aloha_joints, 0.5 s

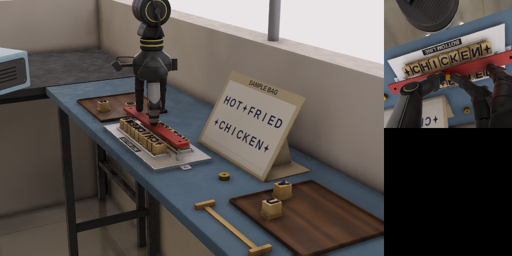R joints 25 34 -5 130 10 17 -77, 477 -239 81, -1 0 -100, 78 62 -1, 9, tips 0 -18 175, 30 95 176, 0 14 177, -30 95 176. Torso joints 557. Camera -701 -1039 535, 82 47 -33, 50 -87 0
[0.436, 0.590, -0.092, 2.272, 0.168, 0.290, -1.343, 0.06, 0.000, -0.018, 0.175, 0.030, 0.095, 0.176, 0.000, 0.014, 0.177, -0.030, 0.095, 0.176, 0.557]

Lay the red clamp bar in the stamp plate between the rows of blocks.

[0.420, 0.603, -0.102, 2.275, 0.167, 0.271, -1.327, 0.00, 0.000, 0.007, 0.163, 0.030, 0.095, 0.176, 0.000, -0.022, 0.157, -0.030, 0.095, 0.176, 0.557]
